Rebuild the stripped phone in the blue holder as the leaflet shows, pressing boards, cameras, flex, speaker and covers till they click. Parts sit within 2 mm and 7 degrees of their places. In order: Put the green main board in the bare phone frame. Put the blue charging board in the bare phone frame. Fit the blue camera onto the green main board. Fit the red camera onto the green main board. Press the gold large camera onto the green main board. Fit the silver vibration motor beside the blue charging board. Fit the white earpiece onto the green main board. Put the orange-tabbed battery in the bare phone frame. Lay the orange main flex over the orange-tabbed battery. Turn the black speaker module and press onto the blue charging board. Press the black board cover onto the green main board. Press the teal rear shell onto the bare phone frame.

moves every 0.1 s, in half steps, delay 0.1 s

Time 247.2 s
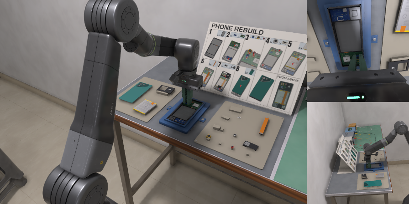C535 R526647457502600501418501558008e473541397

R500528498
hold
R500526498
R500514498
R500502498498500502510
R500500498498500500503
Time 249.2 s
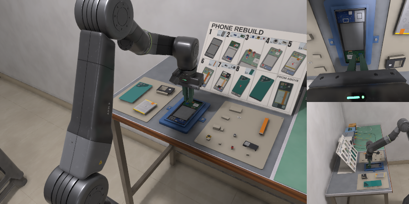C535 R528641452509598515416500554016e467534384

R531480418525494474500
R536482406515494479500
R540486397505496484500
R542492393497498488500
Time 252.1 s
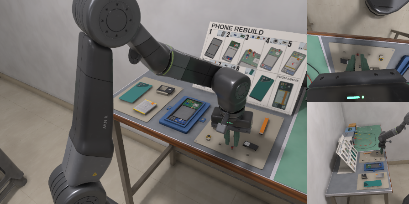C535 R554645392509599505410506543016e478531366

R502510502489498519500
R500510500495498510500
R498512500
R498510498
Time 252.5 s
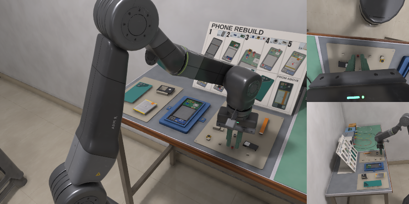C535 R555647393500600500409500542016e484534369

R498506500
hold
hold
R498500498
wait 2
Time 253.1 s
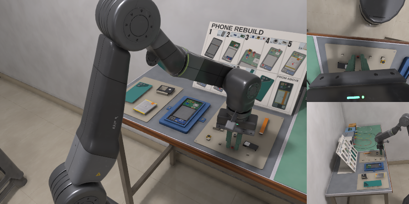C535 R555648393500600500409500542016e484534370

hold
R498498500500500500484
hold
hold
hold
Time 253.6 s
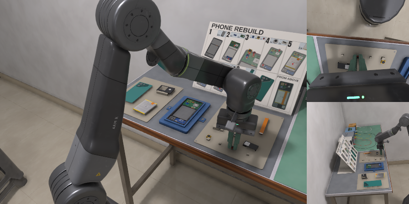C535 R555648393500600500409500542006e484534370

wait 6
R496498498
hold
hold
hold
R498492500
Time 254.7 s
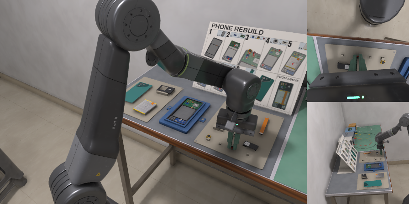C535 R555648393500600500409500542006e484534369

R498484500500500498500
R494478508506502492500
R491478517511506483500
R486478533517506477500
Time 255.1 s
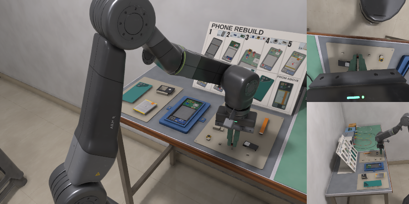C535 R554645394504600503410503543006e482533368

R481476547521506475500
R474478566525504474500
R469482580525504476500
R466486592523502483500
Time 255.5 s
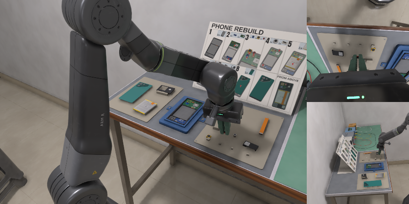C535 R549640408525595519414513549006e469528365

R464490600521502491500
R464494602516502499500
R464498600506502508500
R466504600499504516500
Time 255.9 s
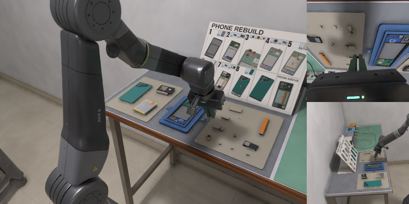C535 R542639429527592529415509552006e466529370

R466508596491504521500
R467510588483504523500
R471510578477506525500
R476512566475506524500
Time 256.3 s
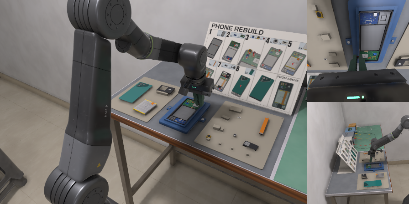C535 R536641447515597519416502554006e469533381

R481514553475506520500
R484512537479504515500
R489510521485504511500
R494506508
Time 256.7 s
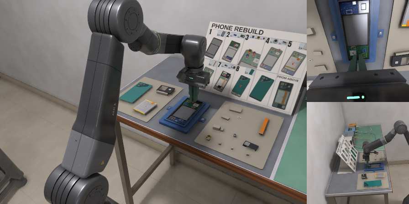C535 R532644457502600502418500557006e474541395

R498502502
R500498498500500500500
hold
hold
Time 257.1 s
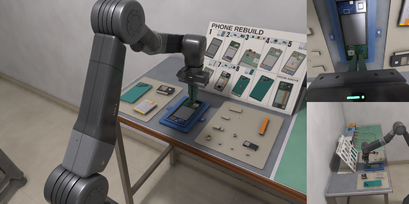C535 R532645458500600500418500558006e476543398

hold
hold
hold
R500498498
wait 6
R500502500
R500506500500498500500
R500508500
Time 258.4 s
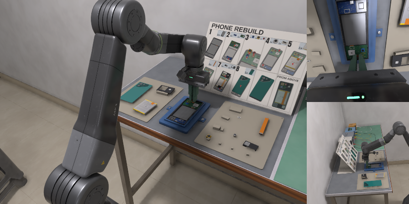C535 R532645458500600500418500558006e476543398

R500506498
R500504498
hold
hold
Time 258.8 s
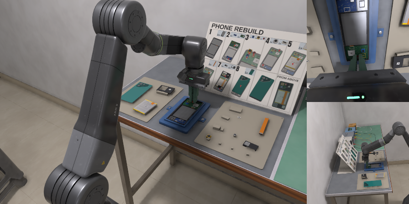C535 R532646458500600500418500557006e476543399

hold
hold
R498498500500500502500
hold
hold
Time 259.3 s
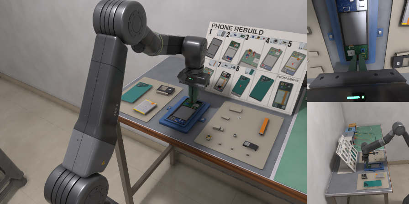C535 R532646458499600500418499557006e476544399

hold
R500502498
R500506498
R498510498
R498514498
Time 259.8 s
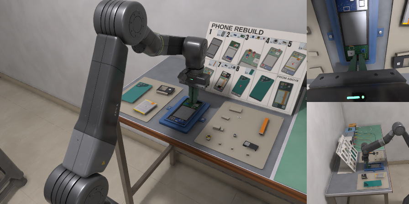C535 R532647458499600500418499557006e477544399

R498522498
R498528498
R498530498
hold
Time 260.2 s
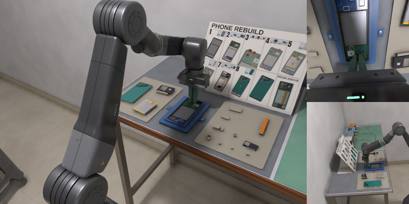C535 R532647458500600500418500557006e477544400

hold
R498514498
R498502498498502502510
R498498498500500502504
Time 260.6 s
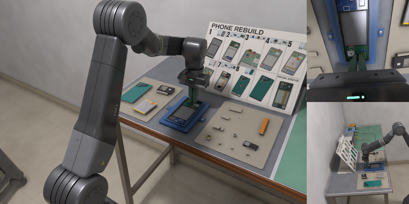C535 R532647458500600500418500557006e477544399

R498498498500500500500
hold
hold
hold
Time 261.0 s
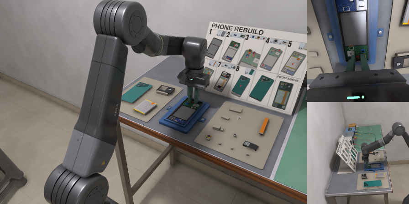C535 R532647458499600499418500557010e477544399

hold
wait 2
R500488498
R500478498502500500500
R500476492510500493500
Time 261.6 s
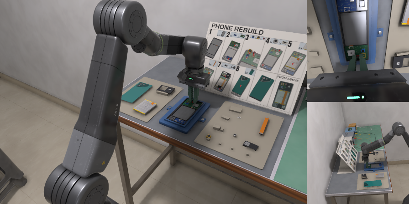C535 R532645458499600500418500557010e476543398

R499480486519500487511
R501480476527500482500
R502480468529500480500
R503482452531500478500
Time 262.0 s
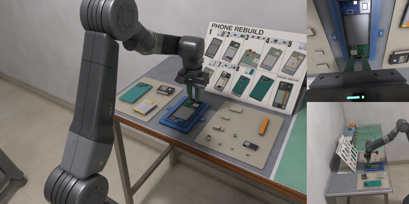C535 R532641454511598517418499557021e470536387

R504482436529502478500
R505484416521506483500
R506488399511506487500
R509494391502508494500
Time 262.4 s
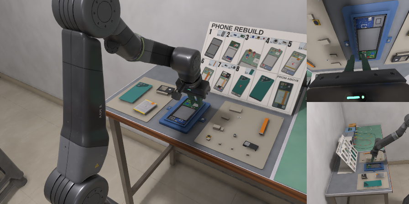C535 R533638440523592531419500559021e464530375

R509498389494510500500
R508506393492510502500
R506510399494510500500
R505510422496508498500
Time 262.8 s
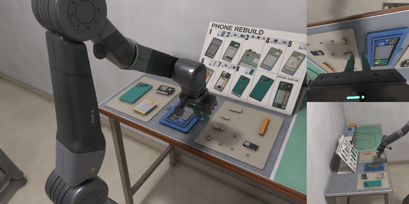C535 R536639414526593527424503565021e459526361

R503510448500506496500
R501506476500504496500
R500502492
hold
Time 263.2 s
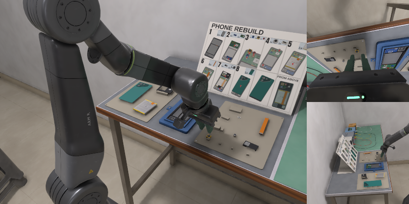C535 R536640407529592526426504567021e458525359

hold
hold
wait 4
R502504502494500506500
R504510502489500513500
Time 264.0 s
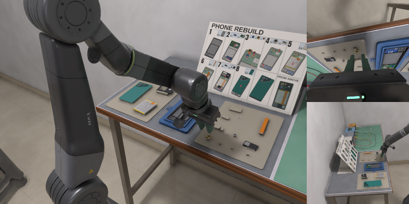C535 R536641407527593524426504567021e459525360

R508518504483500519500
R510520505479500523500
R510520507477498523500
R510518505477498523500
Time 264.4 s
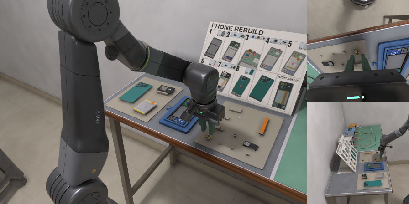C535 R539645409512599511425502566021e468529368

R506516504481500519500
R504514502487500515500
R500512500492500508500
R498512498
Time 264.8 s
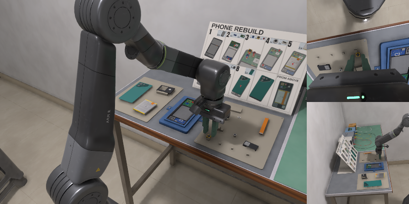C535 R540648409501600500425501566021e475532374

R498510498
R498506498
hold
R498500500
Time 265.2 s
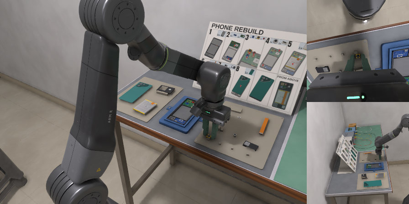C535 R540650409501600500425501566021e476533375

hold
hold
R498498498500500500489
hold
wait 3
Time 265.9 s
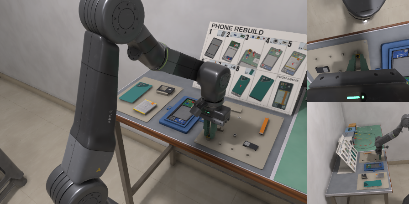C535 R540650409501600500425501566012e476533375

R500500500500500500497
R500500500500500500497
R498498500500500500497
R498498498500500500497
R498498498500500500497
R498488498500500500497
R498476502502500498497
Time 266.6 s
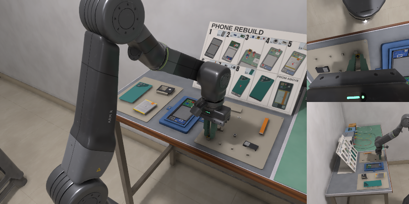C535 R540650409500600500425501566012e476533375

R498472508508500492497
R495474514515498485497
R492474529521498479497
R488476541525498476497
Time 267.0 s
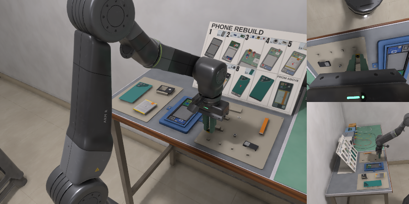C535 R539644412508599507424501566012e472530371

R486478559527496476497
R484480573529494478497
R481486591523492485497
R478492602516492493497
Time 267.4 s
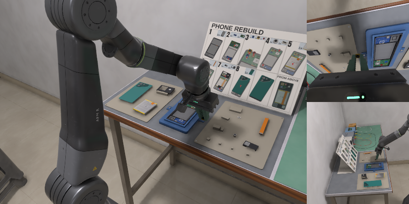C535 R536640425523593527423501563012e464528368

R476498606502492504497
R478502602489492513497
R481508589479494517497
R484512573473496522497
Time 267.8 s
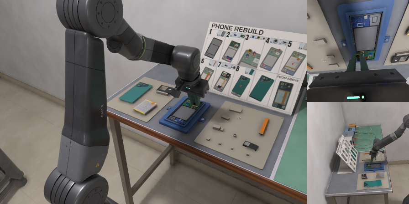C535 R531640450516596523419499559012e467532382

R487514557471498522497
R491514545473498520497
R492512531477500515497
R495510518483500509497
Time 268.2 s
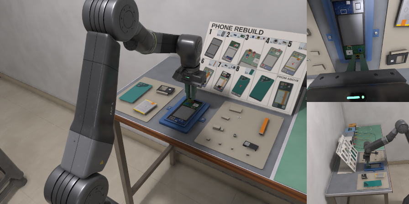C535 R529643460502600504419500558012e473541397

R496506508492500504497
R498502502498500502505
hold
hold
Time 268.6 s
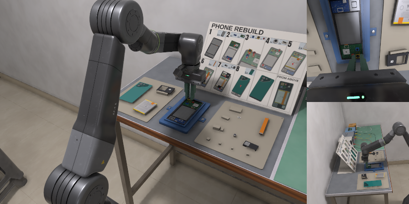C535 R529644461500600500419500558012e474543399

hold
hold
hold
hold
hold
R498498498
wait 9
R500502498
R500504496
R498506496500500498500
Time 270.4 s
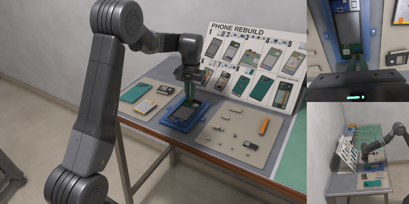C535 R529645461500600500419500558012e474543399

R498504498
R498504500
R500504498
R500502498
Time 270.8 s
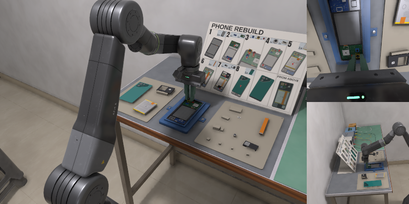C535 R529646461501600500419501558012e474544400

hold
hold
R500498498500500500510
R500498498500500500503
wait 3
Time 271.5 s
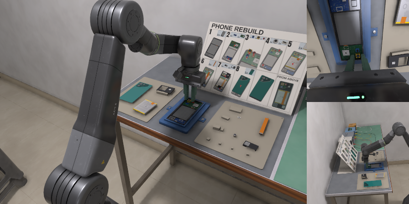C535 R529646461501600500419501558016e475544400

hold
hold
R498494498
R498488498502500500485
hold
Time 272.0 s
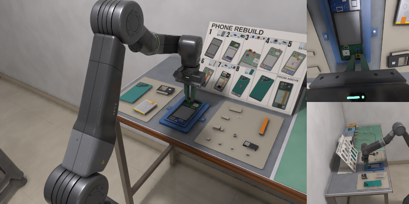C535 R529646461501600500419501558015e474544400

hold
R498504496
R496506494
R496506496
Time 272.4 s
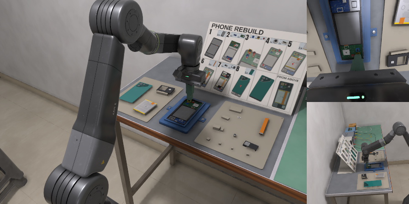C535 R529646461501600500419500558000e474543399

R498506498
R500510498
R500516498
R500524498
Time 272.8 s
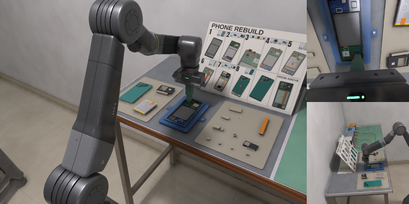C535 R528646461501600501419500558000e474543399

R500528498
hold
hold
R500506498
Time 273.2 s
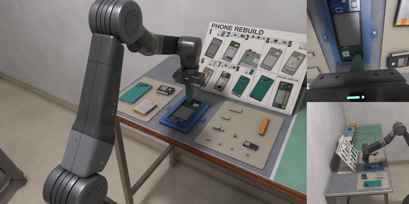C535 R528647460501600501418500558000e474543400

R502486496
R505476490510500493500
R507472484521498487518
R510474473527496482500
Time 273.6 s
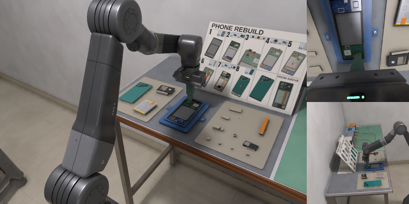C535 R530643459505600508418500558000e472540394

R518480465529496480500
R527482450529498478500
R534482438525500478500
R541484423519500481500
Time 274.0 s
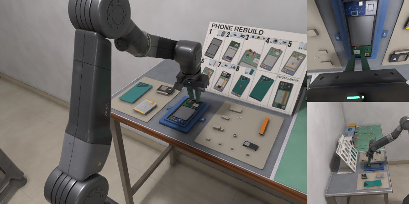C535 R534640451518595526417500556018e468534384

R545488415511502483500
R549492409501504488500
R550496407494504494500
R550500407492504496500
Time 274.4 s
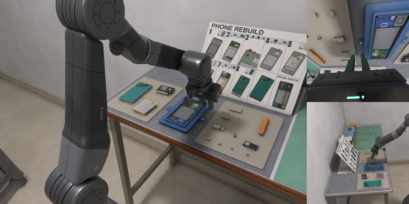C535 R546638430528591530418506558018e467529371

R549502409490504499500
R547506413492504496500
R545510419494504494500
R534510436496504494500
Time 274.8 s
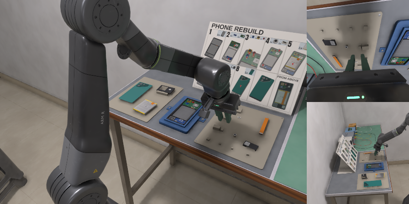C535 R556639412531592524420511559018e471529367

R521510457498502494500
R509506479500500494500
hold
hold
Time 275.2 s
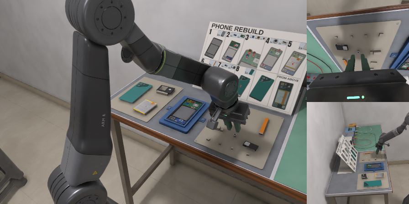C535 R559641406534591524421514560018e472529365

hold
hold
hold
hold
hold
R498500500
hold
hold
R498498500
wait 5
R500504500494500508500
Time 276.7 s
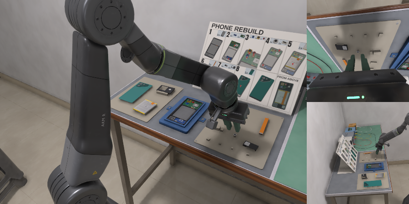C535 R559641406534591524421514560018e472529365

R502508502489500517500
R504512504485500523500
R506514504481500525500
R506516506480500527500
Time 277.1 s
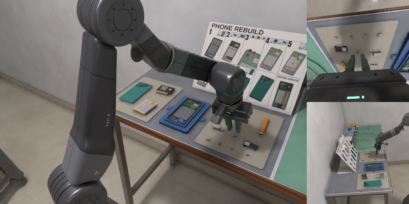C535 R560643407522596516419509559018e476531368

R506516506482500527500
R504512504483502523500
R502510500487502519500
R498510500493500510500
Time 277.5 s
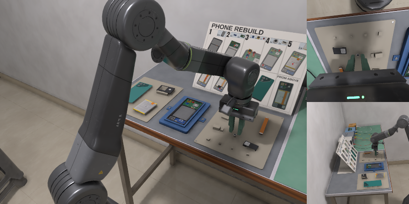C535 R561646408502600501419501559018e488538377

R498512498
R498510500
R498506500500500500500
hold
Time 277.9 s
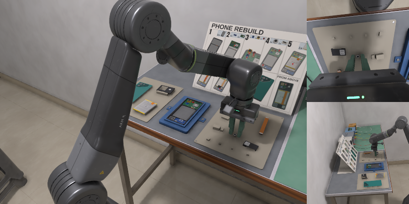C535 R561649408500600500419500558018e489539378

hold
hold
R498500498500500500490
hold
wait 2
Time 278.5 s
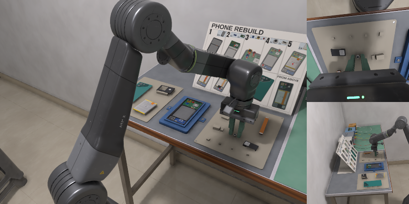C535 R561649408500600500419500558009e490539378

hold
hold
R498498500500500500497
hold
hold
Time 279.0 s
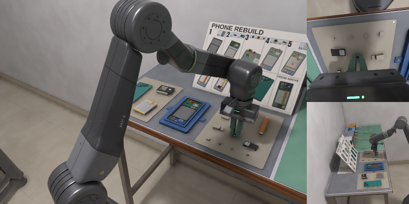C535 R561649408500600500419500558008e490539378

hold
R498492498
R496484500502500498500
R490478503508502492500
R482476507515504483500
